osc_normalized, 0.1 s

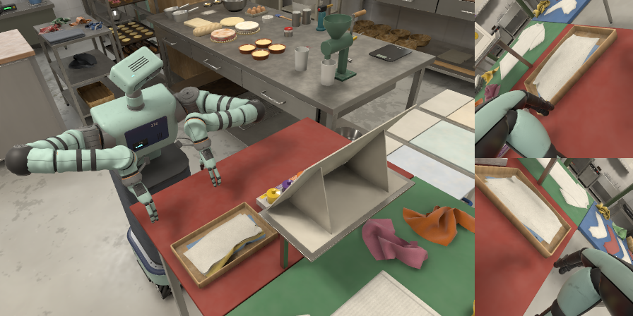R 469 -168 952, -14 0 -99, 99 -1 -14, 81, tips 12 -10 103, 18 89 104, 3 89 106. L 462 85 953, -14 0 -99, -99 1 14, 81, tips 12 10 103, 18 -88 105, 3 -90 105. Base. Camera 1368 -371 1828, -66 43 -62, 59 80 -7

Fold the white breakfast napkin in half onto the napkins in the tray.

done
